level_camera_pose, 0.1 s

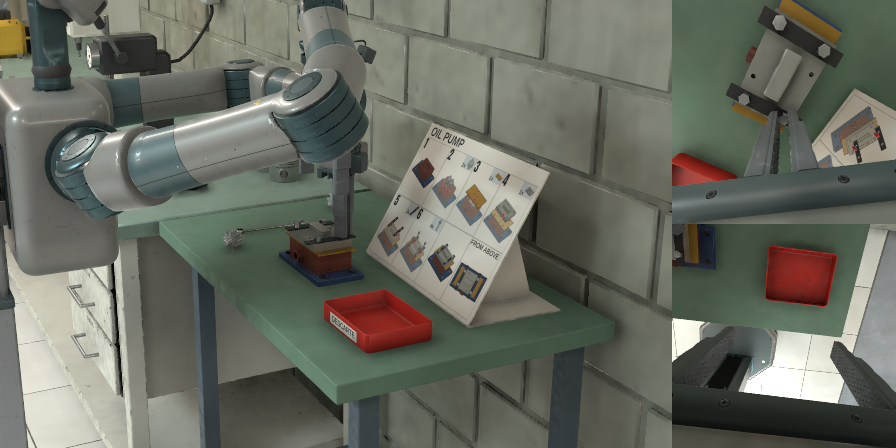R -23 476 1697, 0 100 0, 42 0 -91, 128. L 12 665 1985, 0 100 0, 45 0 89, 12. Camera 756, 0 31 95, 100 0 0
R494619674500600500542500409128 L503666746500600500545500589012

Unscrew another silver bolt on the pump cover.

L503666746500600500528500596000
